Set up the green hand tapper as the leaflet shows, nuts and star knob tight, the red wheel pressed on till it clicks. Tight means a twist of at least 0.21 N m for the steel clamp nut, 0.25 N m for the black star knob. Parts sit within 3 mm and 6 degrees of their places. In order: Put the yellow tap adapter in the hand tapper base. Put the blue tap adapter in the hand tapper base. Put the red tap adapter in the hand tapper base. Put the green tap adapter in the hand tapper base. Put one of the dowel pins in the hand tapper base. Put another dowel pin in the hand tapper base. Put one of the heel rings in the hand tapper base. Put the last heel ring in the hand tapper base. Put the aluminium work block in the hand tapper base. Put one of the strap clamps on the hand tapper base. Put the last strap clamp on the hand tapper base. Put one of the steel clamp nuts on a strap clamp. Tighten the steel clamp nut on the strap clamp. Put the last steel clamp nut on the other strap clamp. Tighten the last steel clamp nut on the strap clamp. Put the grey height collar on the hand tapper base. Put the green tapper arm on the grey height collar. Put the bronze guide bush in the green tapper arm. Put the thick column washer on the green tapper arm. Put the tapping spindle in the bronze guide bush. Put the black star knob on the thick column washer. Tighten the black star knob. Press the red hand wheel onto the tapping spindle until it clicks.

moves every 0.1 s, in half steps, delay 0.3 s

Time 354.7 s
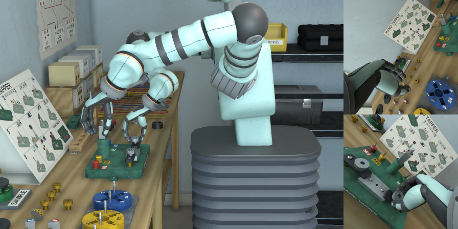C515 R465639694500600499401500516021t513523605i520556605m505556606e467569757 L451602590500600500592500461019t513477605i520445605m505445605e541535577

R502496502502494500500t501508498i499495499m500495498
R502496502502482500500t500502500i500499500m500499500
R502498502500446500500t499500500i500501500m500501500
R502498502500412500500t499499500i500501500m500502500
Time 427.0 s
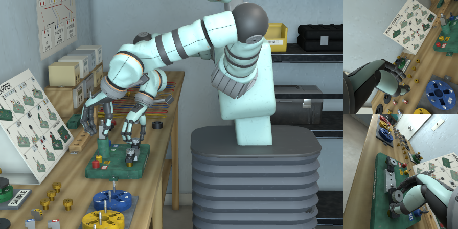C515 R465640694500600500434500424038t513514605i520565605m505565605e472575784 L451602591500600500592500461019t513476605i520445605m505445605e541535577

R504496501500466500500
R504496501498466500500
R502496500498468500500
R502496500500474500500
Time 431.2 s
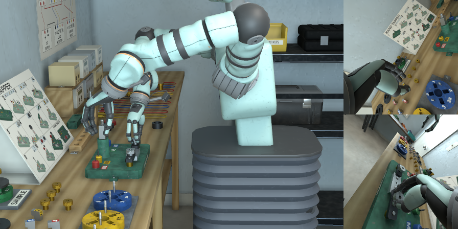C515 R466640694500600500458500409017t512524604i522550604m506557605e472572785 L451602591499600500592500461019t513477605i520445605m505445605e540536577

hold
R486496510500518500500t510533484
R486496512500532502500
R486496512500524502500t506533484m496482492
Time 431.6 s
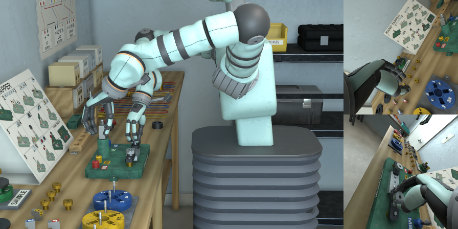C515 R466640694500600500447500415017t510524604i522550604m508557605e472573785 L451602591499600500592501461019t513477605i520445605m505445605e541536577

hold
hold
Ri495481493m498485494
R495496507502504502500
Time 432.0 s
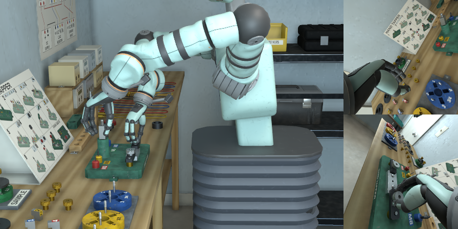C515 R466640694501600500436500423019t511524604i522553605m509557605e472574784 L451602590499600500592501461019t513477605i520445605m505445605e541535577

R495496507502518502500
R497498506502530502500
R495496507500522502500
R495496507
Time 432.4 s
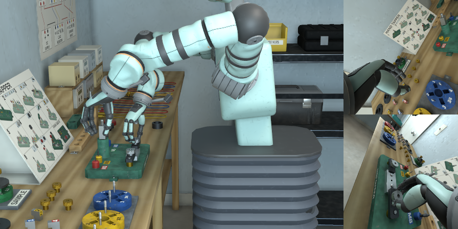C515 R465640694500600500434500425019t512524604i521556606m506556605e471574783 L451602591500600500592500461019t513477605i520445605m505445605e540535577

Rt505533485i497479492
hold
R499496504502504500500
R502496502502516500500
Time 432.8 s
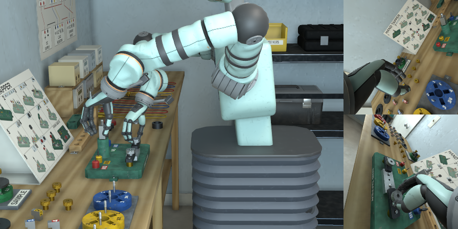C515 R465640695500600499425499433019t511524604i520556606m507555605e471575782 L451602591500600500592500461019t513477605i520445605m505445605e541535577

R504498503500526500500t504533484i498478491m499489495
R504496503500520500500t504530487i499479492m499490496
R502496502t505525490i499482493m499493497
Rt507527488i499480492m499491496
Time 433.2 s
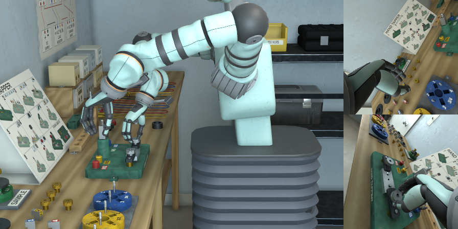C515 R465640695500600500420500440018t509524604i519556606m506554604e470575780 L450602591500600500592500461019t513477605i520445605m505445605e541535577

Rt507524491i497483494m499493497
R504496501500502500500t507529487i496480492m500491496
R504496499500516500500t508531485i495479491m500490496
R504496499500526500500
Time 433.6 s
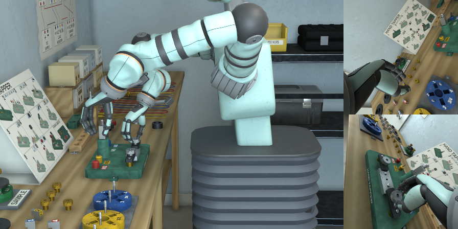C515 R465640695500600500417500445016t507525603i522555606m505553604e470575779 L450602591500600500592500461019t513477605i520445605m505445605e541535577

R506496499500518500500
Rt510531486
hold
R504496499500500500500
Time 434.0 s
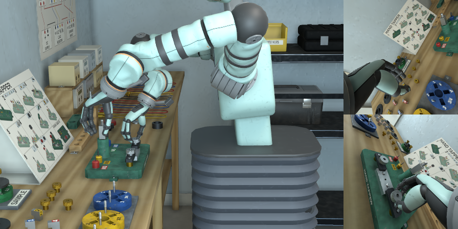C515 R465640695500600500410500456015t506526603i524554605m506553604e469575775 L450602591500600500592500461019t513477605i520445605m505445605e541535577

Rt512530486i492479491
R505496497500502500500
R505496497500514500500e496492479
R507496497500526500500
R507496495500520500500
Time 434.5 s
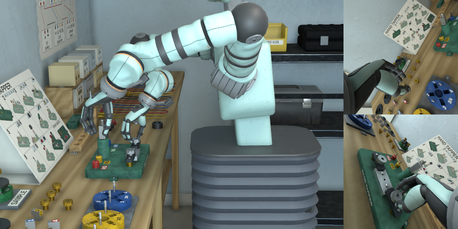C515 R465640695500600500409500458016t505526603i519555605m506553604e469575774 L450602591500600500592500461019t513477605i520445605m505445605e541535577

hold
R507496497t515531486
hold
hold
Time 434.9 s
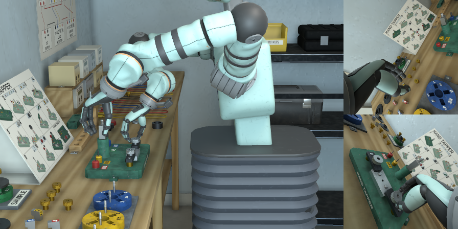C515 R465640694499600500405499470015t503526602i515555605m505553604e468573770 L450602591500600500592500461019t513477605i520445605m505445605e541535577

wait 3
Rt509516495i502488496m500495498
Rt499500500i500499500m500499500
Rt500499500i499501500m500501500
Rt500499500i499502500m500501500
Rt502498500i499502500m500502500
Rt502498500i499502500m500502500
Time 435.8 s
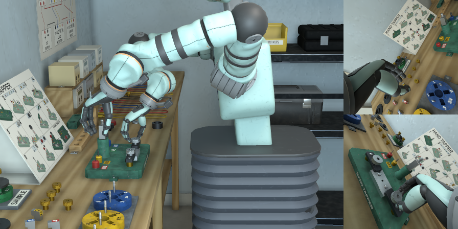C515 R465640694499600500405499470016t503526603i516556605m505554604e468573770 L450602591500600500592500461019t513477605i520445605m505445605e541535577

Rt506490501i501508500m501509500
Rt509488501m501510500
Rt509491501i503505500m501506500
Rt506497501i502501500m500502500
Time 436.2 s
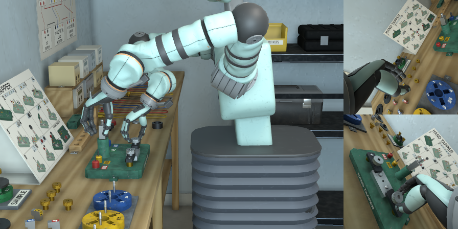C515 R465640694500600500405500470023t503522603i515559606m505557605e468573770 L451602591500600500592500461019t513477605i520445605m505445605e541535577

hold
Ri503499500
hold
hold
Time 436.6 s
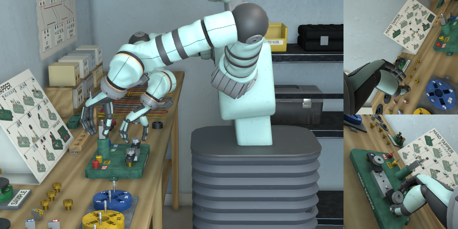C515 R465640694500600500405500470039t512513604i518565606m505565605e468573770 L451602591500600500592500461019t513477605i520445605m505445605e541535577

R502498502500454498500
R504498503500408498500
R503498507500392500500e523492575
R501496504498398500500
R500494500496438499500
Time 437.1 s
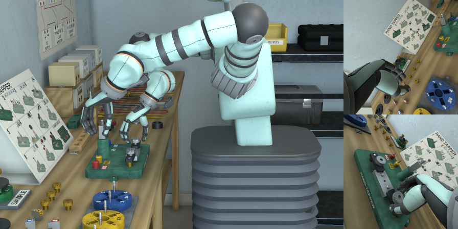C515 R466640694501600501415501448038t512513604i520565606m505565605e470575779 L451602591500600500592500461019t513477605i520445605m505445605e541535577

R500494498496478501500
R502496500498496500500
hold
hold
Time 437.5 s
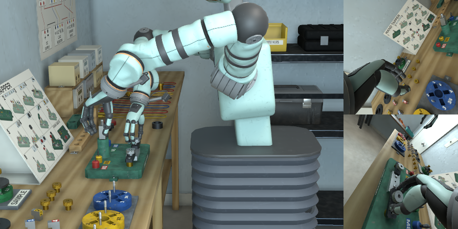C515 R465640694500600501458500409038t512513604i520565606m505565605e472571785 L450602591500600500592500461019t513477605i520445605m505445605e541536577

R502498498
R501498494
hold
hold
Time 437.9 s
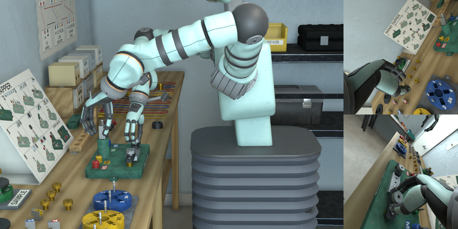C515 R465640694500600500458500409038t512513604i520565606m505565605e472571785 L451602591500600500592500461019t513477605i520445605m505445605e541536577

hold
hold
Rt500505500i500494500m500496500
hold
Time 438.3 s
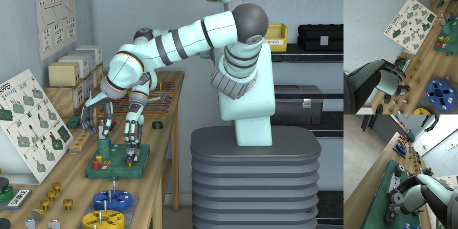C515 R465640693500600500458500409038t512513604i520565606m505565605e472571784 L451602591500600500592500461019t513477605i520445605m505445605e541536577

R502498500t500505500i500494500m500496500
Rt500504500i500494500m500496500
Rt500499500i500494500m500496500
Rt500499500i500494500m500496500
Ri500494500m500496501
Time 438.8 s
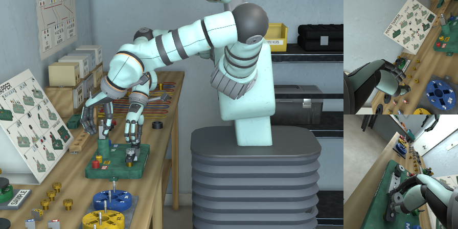C515 R465640693500600500458500409030t513517605i520558606m505561605e472571784 L451602591500600500592500461019t513477605i520445605m505445605e541536577

Ri500494500m500496501
Ri500493500m500495500
Ri499499499m500494499
Rm500494500
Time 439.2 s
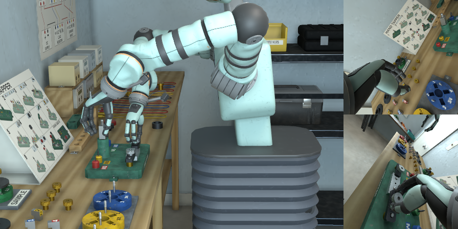C515 R465640693500600500458500409025t512516605i520552606m505556606e472571784 L451602591500600500592500461019t513477605i520445605m505445605e541536577

Rt501509499i498492498m500497499
Rt502524493i497485495m499491495
Rt504536486i496479492m499484491
Rt504538483i495477489m499482490
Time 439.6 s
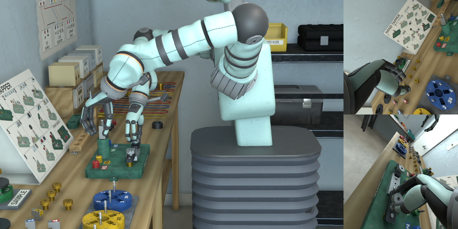C515 R465640693500600500458500409023t512516605i520551606m505552606e472571784 L451602591500600500592500461019t513477605i520445605m505445605e541535577

Rt504538483m499481490
Ri493481491
hold
hold
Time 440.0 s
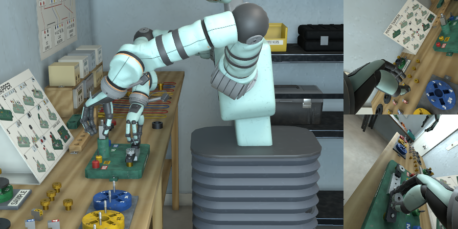C515 R466640693500600500458500409017t513520604i522546605m505552605e472572784 L451602591500600500592500461019t513477605i520445605m505445605e541536577

R497498504500512500500
R495498505500522502500
R495498507500526502500
R493498507502528500500
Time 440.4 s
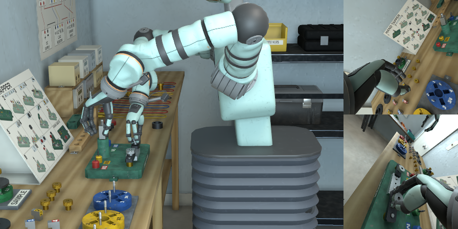C515 R465640693500600500458500409017t513519604i523546606m507552605e472572784 L451602591500600500592500461019t513476605i520445605m505445605e541536577

R490498508502528500500t507537483i492482491m496479488
R488498510500526502500
R488498510500518502500
hold
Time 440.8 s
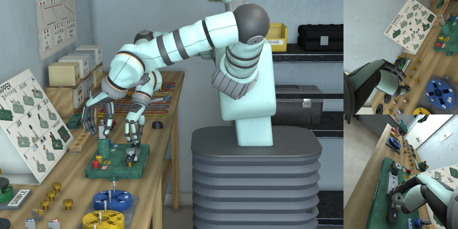C515 R465640693501600500440501420016t510520604i523545606m508553606e471574783 L451602591499600500592501461019t513477605i520445605m505445605e541536577

Rt508537484m496480490
hold
hold
R488498512502512502500
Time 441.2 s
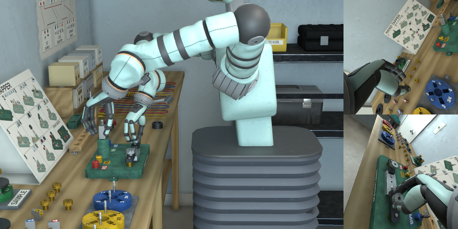C515 R465640693500600500433500426016t508520604i523545606m508554606e471575783 L451602590499600500592501461019t513477605i520445605m505445605e541536577

R486498512502520502500
R486498512502522502500
R486498512502520502500
R484498511502514502500
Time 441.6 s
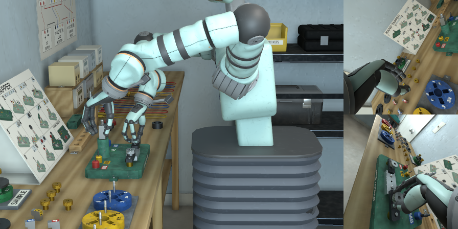C515 R465640694500600500431500428014t508522604i524547606m499551605e471575782 L451602591499600500592501461019t513477605i520445605m505445605e541536577

hold
Rt508534483i490477489m505486492
hold
Rt504527489i491480492m503491495
